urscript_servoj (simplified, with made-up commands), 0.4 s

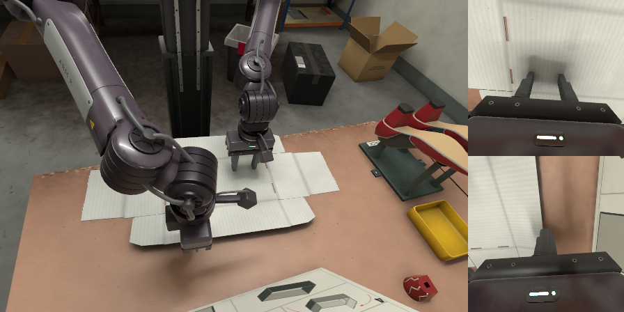R joints 28 6 -33 51 -48 -63 -12, 494 -92 63, 1 0 -100, 100 -9 1, 0. L joints -14 -2 -25 81 21 -68 -1, 312 80 14, 0 0 -100, -10 -100 0, 45. Torso joints 945. Base. Camera 685 -122 559, -58 26 -77, 29 95 11
right: servoj([0.4809, 0.1128, -0.5808, 0.8904, -0.8399, -1.1042, -0.2025])
right: rq_move(255)
left: servoj([-0.2479, -0.0344, -0.4387, 1.4150, 0.3627, -1.1824, -0.0147])
left: rq_move(150)
set_torso([0.945])
set_base([0.000, 0.000, 0.0000])

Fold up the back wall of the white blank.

right: servoj([0.5515, 0.0801, -0.6581, 0.6426, -0.6858, -0.9396, -0.3390])
left: servoj([-0.2427, -0.0431, -0.4293, 1.3828, 0.3551, -1.1561, -0.0099])
